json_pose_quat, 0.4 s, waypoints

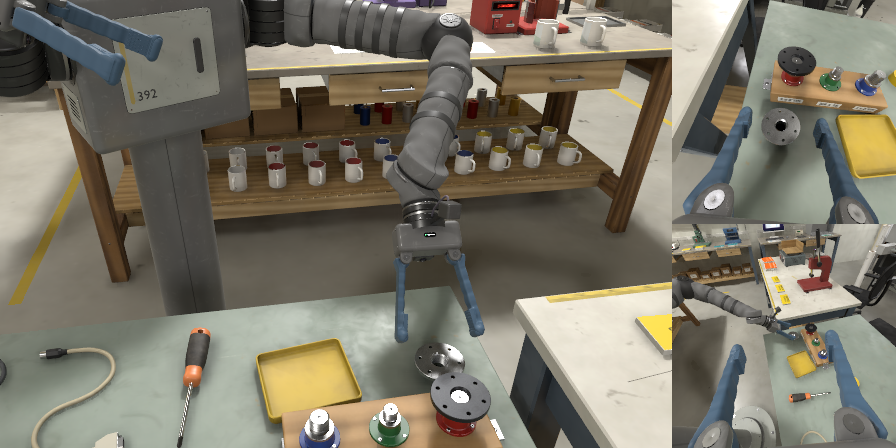R 401 -147 1277, 57 69 -44, 80 -59 10, 124. L 677 136 891, 66 -38 -64, -50 -87 0, 98. Camera 1068 -340 1460, -68 50 -54, 59 81 0
{"right": {"position": [0.401, -0.147, 1.277], "rotation": [0.197, -0.747, -0.406, -0.489], "gripper": 0.124}, "left": {"position": [0.677, 0.136, 0.891], "rotation": [0.110, 0.876, -0.233, 0.409], "gripper": 0.098}}

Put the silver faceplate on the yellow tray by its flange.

{"left": {"position": [0.694, 0.127, 0.849], "rotation": [0.110, 0.876, -0.234, 0.408]}}
